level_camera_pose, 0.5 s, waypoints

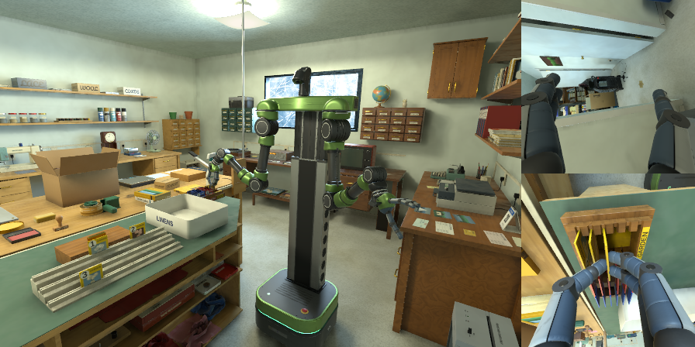R -341 496 1866, -11 96 -26, 84 -5 -53, 0, tips 0 -8 145, 12 7 147, -12 7 146. L 556 391 964, 30 31 -90, -10 95 29, 126, tips 0 75 145, 12 -74 147, -12 -74 147. Base. Camera 587, 0 22 98, 100 -1 0
R415624717489596474584495447000t500500500i500500500m500500500 L639598491530531410490595529126t500500500i500500500m500500500 B500500500

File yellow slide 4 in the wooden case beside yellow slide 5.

R414625716490596475584495446000t500507497i500493497m500494497
